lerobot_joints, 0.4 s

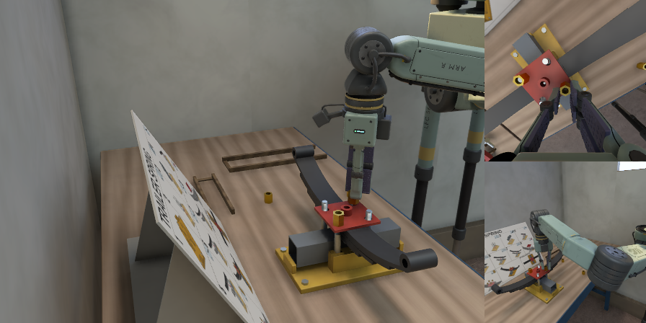R joints -69 103 76 102 74 100 16, 690 132 139, 1 0 -100, -79 -61 0, 17. Torso joints 582. Base. Camera 1268 666 515, -49 -78 -39, -84 54 -3
{"j1.pos": -68.8, "j2.pos": 102.6, "j3.pos": 75.8, "j4.pos": 101.9, "j5.pos": 74.5, "j6.pos": 100.4, "j7.pos": 16.3, "grip.pos": 14, "t1.pos": 582.4, "forward.pos": 0.0, "left.pos": 0.0, "turn_left.pos": 0.0}

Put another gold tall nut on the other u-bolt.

{"j1.pos": -68.5, "j2.pos": 103.4, "j3.pos": 76.8, "j4.pos": 101.0, "j5.pos": 74.3, "j6.pos": 99.7, "j7.pos": 66.9, "grip.pos": 7, "t1.pos": 582.9, "forward.pos": 0.0, "left.pos": 0.0, "turn_left.pos": 0.0}
